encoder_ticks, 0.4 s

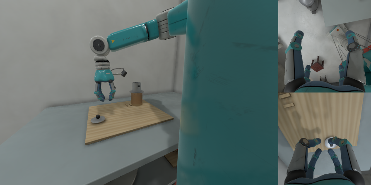R joints 97 77 -101 102 -77 73 131, 461 -366 107, -1 -3 -100, 1 100 -3, 30, tips 0 -22 123, 22 0 123, 0 22 123, -21 0 123. L joints 112 45 -72 95 -64 98 -13, 410 86 306, 0 0 -100, 0 -100 0, 126, tips 0 73 123, 73 0 123, 0 -73 123, -73 0 123. Torso joints 407. Head -60 13. Camera 124 -81 231, 49 -84 -23, -87 -50 0
3146,2921,897,3213,1169,2873,3536,30,0,-22,123,22,0,123,0,22,123,-21,0,123,3319,2560,1233,3127,1318,3165,1895,126,0,73,123,73,0,123,0,-73,123,-73,0,123,407,1365,2202

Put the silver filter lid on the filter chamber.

3117,2844,892,3211,1149,2815,3605,30,0,-21,123,22,0,123,0,22,123,-22,0,123,3320,2560,1234,3127,1319,3165,1895,126,0,73,123,73,0,123,0,-73,123,-73,0,123,407,1365,2202
